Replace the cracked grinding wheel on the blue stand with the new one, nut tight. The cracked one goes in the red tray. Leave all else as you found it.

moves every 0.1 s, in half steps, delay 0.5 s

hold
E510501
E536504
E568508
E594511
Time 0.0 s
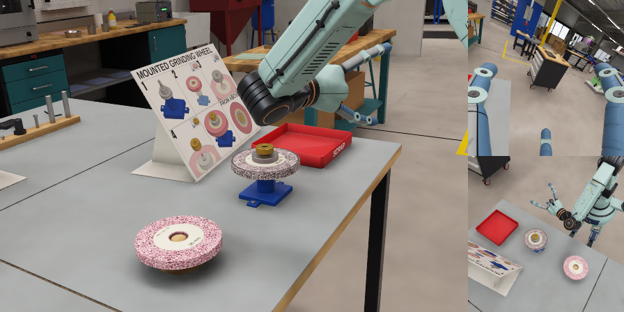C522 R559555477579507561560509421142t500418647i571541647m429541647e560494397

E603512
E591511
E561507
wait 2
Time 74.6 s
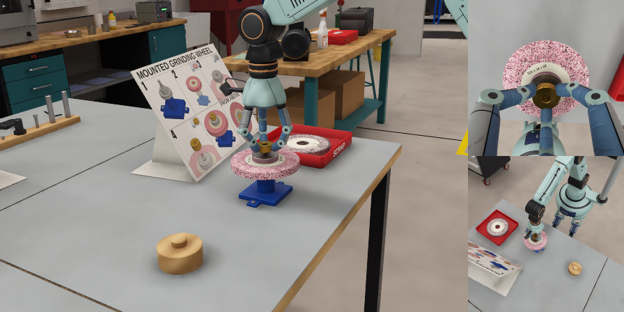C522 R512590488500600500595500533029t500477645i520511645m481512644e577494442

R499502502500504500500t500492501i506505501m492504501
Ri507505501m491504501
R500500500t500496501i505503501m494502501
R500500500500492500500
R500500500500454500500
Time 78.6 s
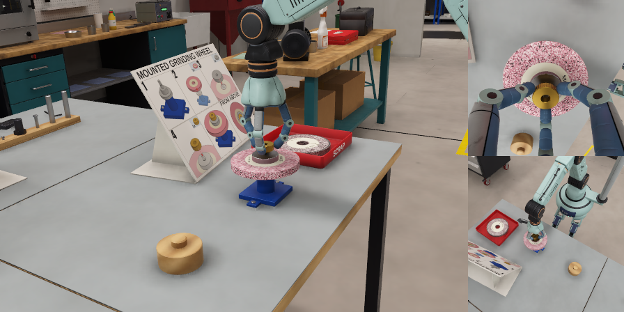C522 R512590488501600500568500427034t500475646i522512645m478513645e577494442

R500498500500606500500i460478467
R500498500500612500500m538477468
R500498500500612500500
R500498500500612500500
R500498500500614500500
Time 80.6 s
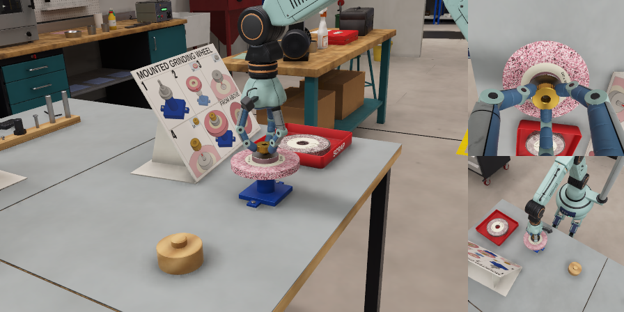C522 R512590488500600500459500591030t500477645i520511645m480512645e577494442

R500498500500612500500
R500498500500612500500t500525487i469482478m531481478
R500498500500614500500t500509497i488493495m512493495
R500498500500606500500t500499500i501500500m499500500
R500500500500566500500t500497500i502502500m498501500
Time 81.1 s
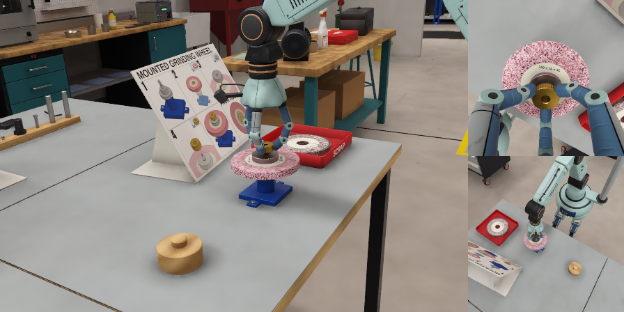C522 R512590489500600500558500581030t500477645i519511645m480511645e577494442

Rt500496500i503502500m496502500
R500500500500504500500t500492500i507505500m493504500
Rt500493501i508505501m493504501
Ri506503501
R500500500500492500500m498501501
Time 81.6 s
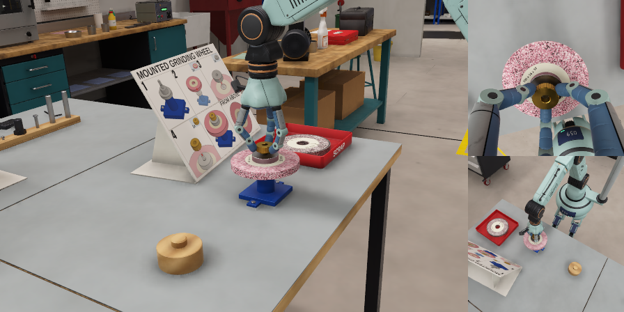C522 R512590489500600500600500503036t500474645i522513645m477513645e577494443

R500500500500452500500
R501500498500412500500
R501500498500394500500
R500500500500388500500
R500500500499388502500
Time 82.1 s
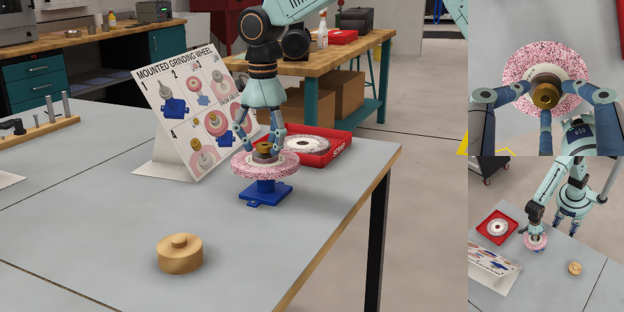C522 R512590489500600500600500504052t500466646i529517646m470517646e577494443

R500500500499388502500
R500500500500390500500
R500500500500388500500
R500500500500388500500
R500500500500390500500
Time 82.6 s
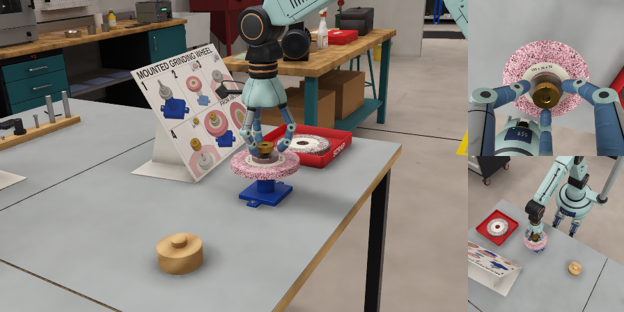C522 R512590488500600500555500584052t500466646i530517646m470517647e577494442

R500500500500390500500
R500502500500390500500
R500500500500390500500
R500500500500388500500
R498500499500386500500
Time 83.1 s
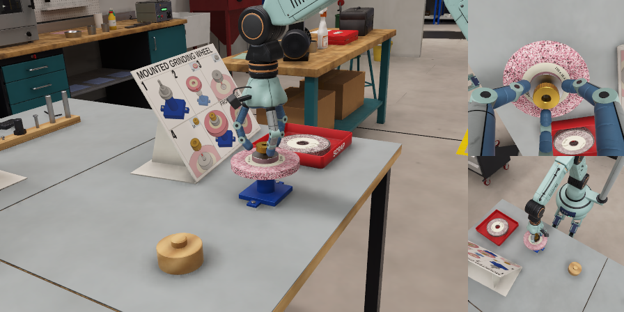C522 R512590488500600500455500589052t500466646i530517646m470517647e577494442

R501500498500390500500
R501500498500388500500
R500500500500388500500
R500500500500388500500
R500500500500388500500
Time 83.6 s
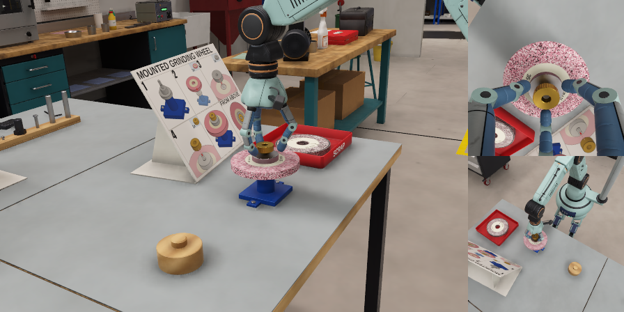C522 R512590488500600500400500506052t500466646i530517646m470517647e577494443

R500500500500388500500
R500500500502388501500
R500500500502388501500
R501500498500390500500t500505500i495497500m505497500
R500500500500388500500t500503500i496498499m505497499
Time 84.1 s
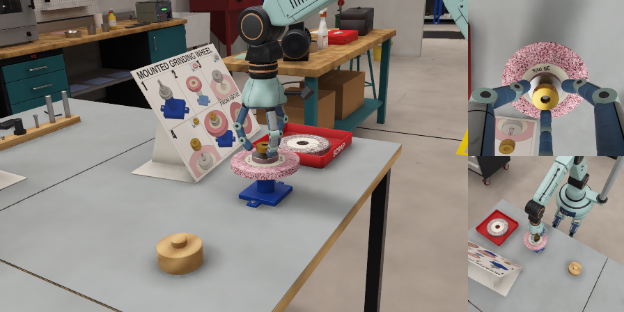C522 R512590488500600500444500417052t500466646i530517646m470517647e577494442

R500500500500396500500t500516494i480488491m521488491
R500500500500434500500t500504500i496498500m504498500
R500500500500476500500t500499501i503502502m498502502
Rt500512496i486492494m515492493
Rt500527486i468481478m533481477
